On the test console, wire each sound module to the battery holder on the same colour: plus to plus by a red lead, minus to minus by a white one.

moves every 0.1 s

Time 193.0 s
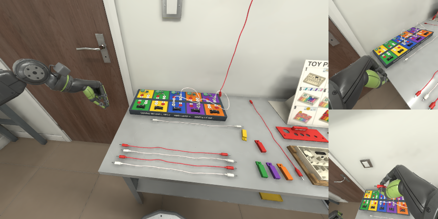C542 R549487354426564522528500596000t514536625i516556626m507545565r489542558l478541553e598521282 L442585345535593486462500407000t514459624i517448626m506456568r490459560l478460555e374555267 E506542

R502502473
R501508473 Li501503499
R500509473 Lt501496498
R500508473t501511497i501488496e517508489
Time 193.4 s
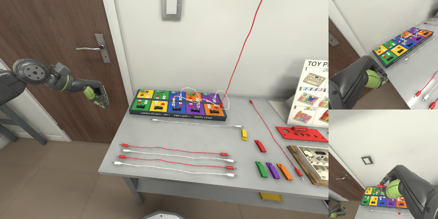C542 R549489342426564522529500596000t514536625i516557627m507545565r489542558l478541553e605525279 L442585345535593486462500407000t514459624i518448626m506456568r490459560l478460555e373555267 E506542

R500508473t502512497i502487496m500500499l501500499
R500508472t502511497i502488496r500500499 Lt501497499
R500510473t502510497i502489497
R499516476499499498500t502512496i501488496
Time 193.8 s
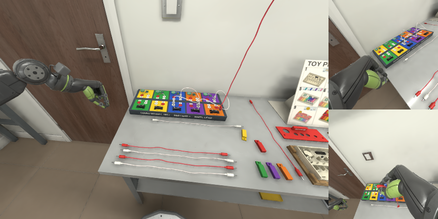C542 R548494331426564522529500596000t514536625i517557627m507545564r490542557l479541552e612528274 L442585345535593486462500407000t514459623i518448626m506456568r490459560l478460555e373555267 E506542

R498523480499499496500t502513496i502486495m500500499r500501499
R496532488498499494500t502511497i502488496l500501499
R495539495498500493500t501510497i501490497l500501500
R495544499497500492500t502510497m500500501l500500501
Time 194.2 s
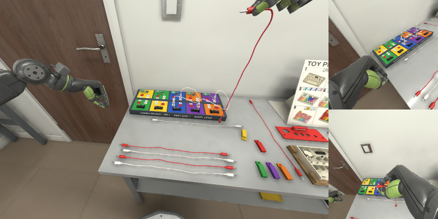C542 R547507326432570521528499596000t514536625i517557627m507545564r490543557l478542551e616534272 L442584345535593486462500407000t514460623i518448626m506456568r490459560l478460555e373555267 E506542

R495544500497500492500r500499501
R495544500497499492500e507514496
R493544501498498491500
R485542503498495490500
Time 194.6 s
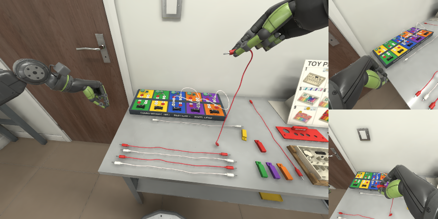C542 R544527326440579517527500596000t514536625i516557627m507545565r490542558l478541552e619541271 L442584345535593486462500407000t514460623i518448626m506456568r490459560l478460555e373555267 E506542

R477540505498491490500
R469537508499487490500
R464535510500484490500
R463535512500482489500
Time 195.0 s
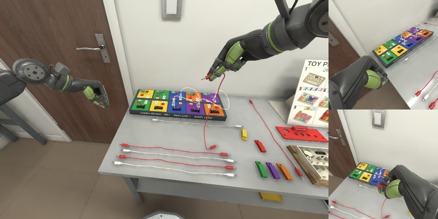C542 R532544329451587506510498600000t514536625i516557627m507545565r490542558l478541552e614546279 L442584345535593486462500407000t514460623i518448626m506456568r490459560l478460555e373555267 E506542

R465535513501481488500
R471533517505478487500t501511497i502487496
R479530520509475487500t502513496i503486495m500500499r500501499
R489525523513474488500t502514495i503485494l500500499e491512508
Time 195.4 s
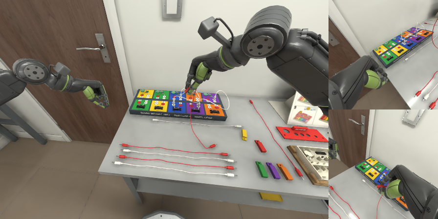C542 R520559336468595498476494597000t514536625i516556627m507545564r490542557l478541552e605551287 L442585345535593486462500407000t514460623i518448626m506456568r490459560l478460555e374555267 E506542

R497521524515474488500t502516495i502484494
R501518524515475488500t503518494i502483494m500500499r500500499
R502517524515475489500i503482493
R503518523516474489500
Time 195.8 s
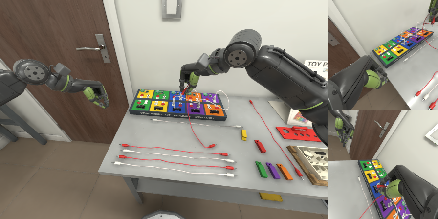C542 R519568348484598510440482578000t513536625i517556627m507545563r490543556l478541551e603556289 L442585345535593486462500407000t514460623i518448626m506456568r490459560l478460555e373555267 E506542

R503518523516474488500
R503517523516474488500
R503516522514476489500
R503510514509485494500
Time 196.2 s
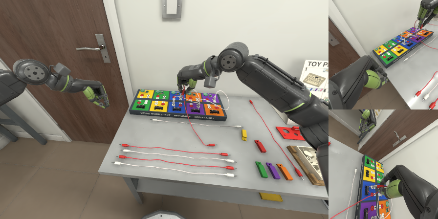C542 R521576358493596528413481546000t513536625i517556626m507545563r490543556l478541551e600561291 L442585345535593486462500407000t514460623i518448626m506456568r490459560l478460555e373555266 E506542

R502503504504495498500
Rt504516495i502485494r500501499
Rt504511497i501489497
Rt503510497i500490497r500500501
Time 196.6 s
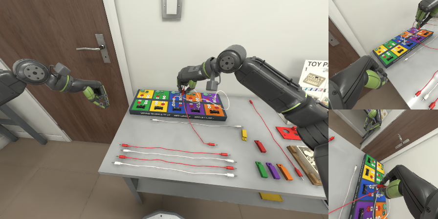C542 R521577360494595531411481541000t514536625i517557627m507545563r490543556l478541551e600562291 L442585345535593486462500407000t514460623i518448626m506456568r490459560l478460555e373555267 E506542

Rm500500501l501500501
R501499499500499500500
R501505506504492497500m500500502
R502512516510482492500
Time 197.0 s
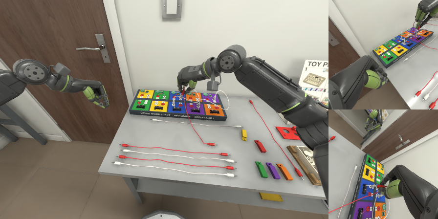C542 R521577361494594533409481537000t514536625i516557627m507545564r490543557l478541552e599562292 L442585345535593486462500407000t514460623i518448626m506456568r490459560l478460555e373555267 E506542

R503518522514476489500r500499501
R504520523515474488500t502512497i502488496
R503525520514477490500t502514496i502486495m500500499r500500499
R503530516511482492500t502515495i503485494m500500498l500500499
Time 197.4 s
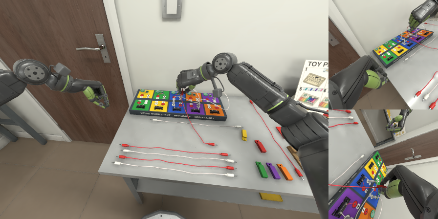C542 R522586371494587549400493500000t514536625i516556627m507545565r490542558l478541552e594567294 L442585345535593486462500407000t514460623i518448626m506456568r490459560l478460555e374555266 E506542

R503533509507489495500t503517494i503484494
R501532503504495498500t502514496i502487496r500501499e499514498
R501522500t502510497i501490497
Rm500500501
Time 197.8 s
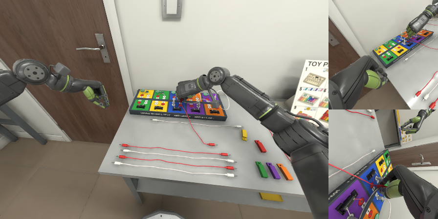C542 R522599374492584554401498490000t514536625i516557627m507545563r490543556l478541551e592572294 L442585345535593486462500407000t514460623i518448626m506456568r490459560l478460555e373555266 E506542

R501500499r500499501l501500501
hold
hold
R502492498499507503500
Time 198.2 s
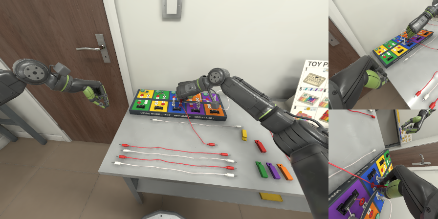C542 R522599374493584554400497491000t514536625i516557627m507545564r490542557l479541552e592573294 L442585345535593486462500407000t514460623i518448626m506456568r490459560l478460555e374555266 E506542

R505482498498518508500
R507475499499525512500
R507474499499526513500
R504481499499523515500t502511497i502488496m500500501
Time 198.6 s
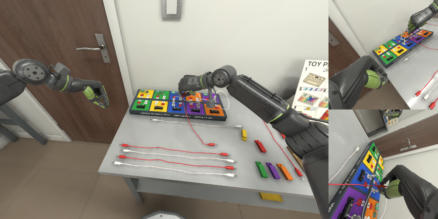C542 R525590374497584554405481525000t514536625i516557627m507545564r490542557l479541552e598571291 L442585345535593486462500407000t514460623i518448626m506456568r490459560l478460555e373555267 E506542

R499492499499518517500t502513496i502487495m499500500
R495506499500509514500m500500499r499501499l500500499
R494515500502500509500t501510497i501490497m500500499
R495520500503492500500l500500501
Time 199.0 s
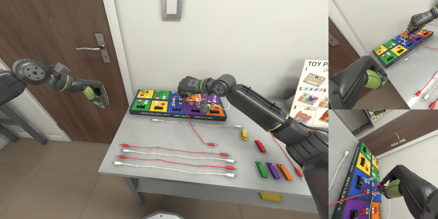C542 R522593374488583555413465534000t514536625i516557627m507545564r490543557l478541551e600577288 L442585345535593486462500407000t514460623i518448626m506456568r490459560l478460555e373555267 E506542

R498520499503487492500m500500501r500500501l500500501
R499515499503483487500t502510497r500499501
R501509499502480484500
R501503498501478483500 Li500502499
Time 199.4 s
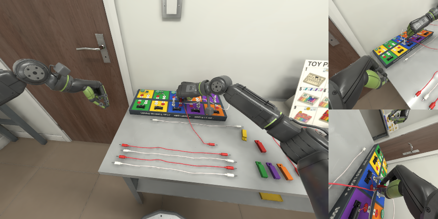C542 R522599375490583555402483508000t514536625i516557627m506545565r490542558l478541552e597576290 L442585345535593486462500407000t514460623i518448626m506456568r490459560l478460555e373555266 E506542

R501500498501478483500
R501498499500484487500
R501498499500493494500
hold
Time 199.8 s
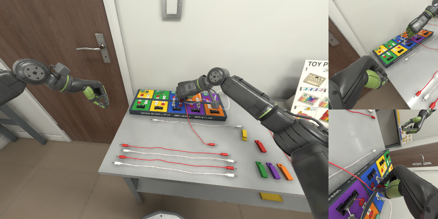C542 R522599374493584554401498489000t514536625i516557627m506545565r490542558l478541552e593572294 L442585345535593486462500407000t514459623i517448625m506456568r490459560l478460555e374555266 E506542

hold
R502502499500500506500
R503505500499500511500
R503505500499500508500t502511497i502488496
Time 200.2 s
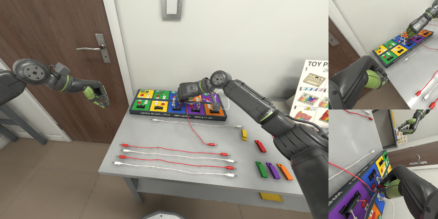C542 R523601374485583553401488490000t514536625i516557627m506545565r490542558l478541552e594575293 L442585345535593486462500407000t514459623i517448625m506456568r490459560l478460555e373555266 E506542

R502502499500500503500t502510497i502489496
R500501499
R500501499i502490497
R501502499
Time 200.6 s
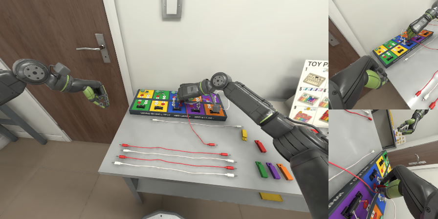C542 R522602374484583553401487490000t514536625i516557627m506545565r490542558l478541552e594577292 L442585345535593486462500407000t514459623i517448625m506456568r490459560l478460555e374555266 E506542

R501502499
hold
hold
R500500499501503494500t502514496i502485495e501491502
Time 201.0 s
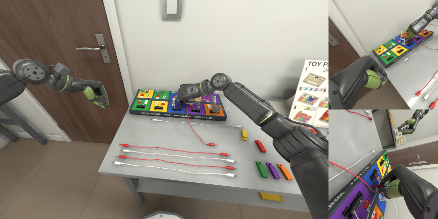C542 R523602375485583554401488490000t514536625i516557627m506545565r490542558l478541552e594577292 L442585345535593486462500407000t514459623i517448625m506456568r490459560l478460555e373555267 E506542

R499501499501505489500t503517494i503482493m500500499r500501499 Li501503499
R500501499501508492500t502515495i502483494l500500499
R501501499500510497500t503516494i502482493m500500498
R502502499500511499500t503519493i502479491r500500499
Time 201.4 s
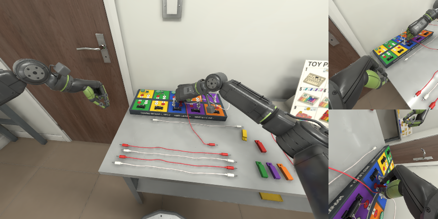C542 R522602374499583555400498502000t514537625i517557627m507545563r490543557l478541552e594573293 L442585345535593486462500407000t514459623i518448625m506456568r490459560l478460555e374555267 E506542

R502502499500510500500t503522492i504476490
R502502499500506500500t503524490i502474488l501501499
Rt504527489i502472487
R503501500t505529487i505469485
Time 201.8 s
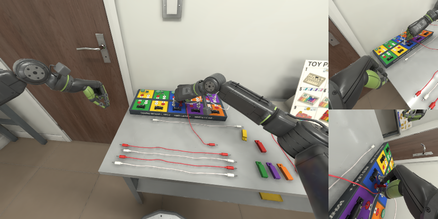C542 R522603374503583555400498509000t513537625i516556626m507545563r490543556l478542551e595572293 L442585345535593486462500407000t514459623i518448625m506456568r490459560l478460555e374555267 E506542

hold
hold
R502502499500504500500 Li500503499
R502503499500511500500
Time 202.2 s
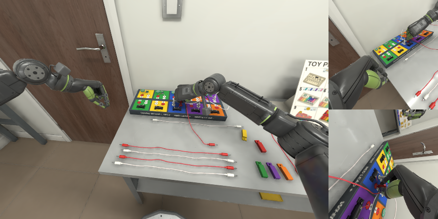C542 R522603374505583555401497513000t513537625i516556626m507545563r490543556l478542551e595572293 L442585345535593486462500407000t514459623i518448625m506456568r490459560l478460555e374555267 E506542

R502504499500515499500
R502504500500516499500
R502504500500512500500e498497502
R503503500500506500500
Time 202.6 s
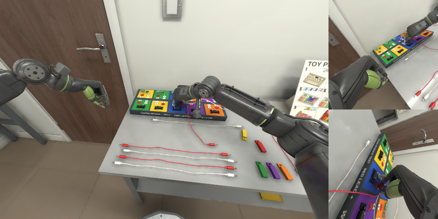C542 R522604374515583553405497531000t513537625i516557627m507545563r490543556l478542551e595572293 L442585345535593486462500407000t514459623i518448625m506456568r490459560l478460555e374555267 E506542

hold
hold
R503502499499495500500t505530486i506468484
R504502500499489500500t506531486i507467483
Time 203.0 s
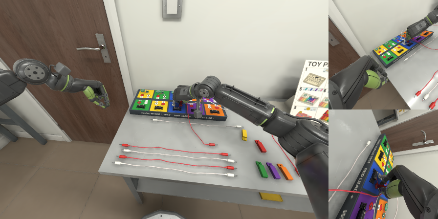C542 R522604374513583554404497527000t513538624i516557627m507545563r490543556l478542551e595571293 L442585345535593486462500407000t514459623i518448625m506456568r490459560l478460555e374555267 E506542

R505504500499486499500
R505505499499484499500
R505506499499483499500
R506506500499485500500
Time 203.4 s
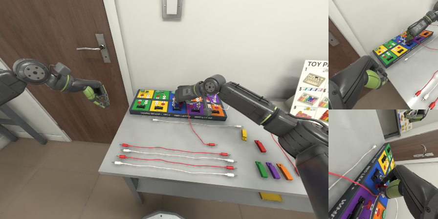C542 R522604374500583555400498504000t513538624i516557627m507545563r490543556l478542551e595572293 L442585345535593486462500407000t514459623i518448625m506456568r490459560l478460555e374555267 E506542

R505506500499491500500
hold
hold
R505508500499493499500t506533484i507465481
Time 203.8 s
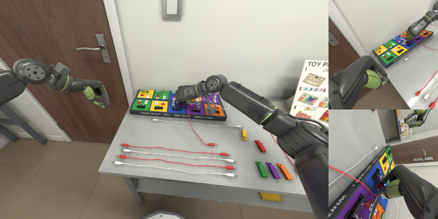C542 R523604375497583555400497498000t513538624i516557627m507545563r490543556l478542551e595573293 L442585345535593486462500407000t514459623i518448625m506456568r490459560l478460555e374555267 E506542

R506511500499486499500t506534483i507464480
R507513501499483499500
R508514501499484499500t507534483
R507511501499490499500
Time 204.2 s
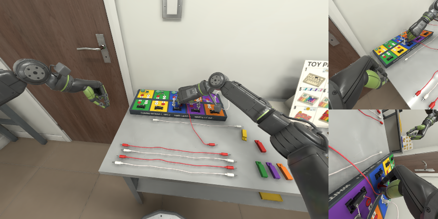C542 R523606375484583554403497475000t512539624i516557627m507545563r490543556l478542551e592575294 L442585345535593486462500407000t514459623i518448625m506456568r490459560l478460555e374555267 E506542

R506511500499496499500
hold
hold
R503506501
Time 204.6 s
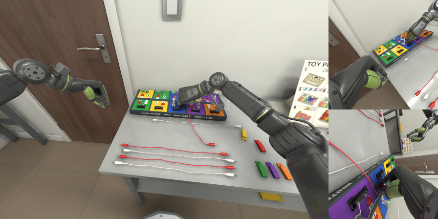C542 R523606375483583553404497474000t510539624i516557627m507545563r490543556l478542551e591575295 L442584345535593486462500407000t514459623i518448625m506456568r490459560l478460555e374555267 E506542

R503504500t508523490i505473487m500500502r500499502l500499501
R502500499t506505497i501492495m500500505r500497504l501498506
R502496497t505492500i499506498m500497508r500498508l501498505
R504484491t505490501i499507499m500499508r500499507l501498506
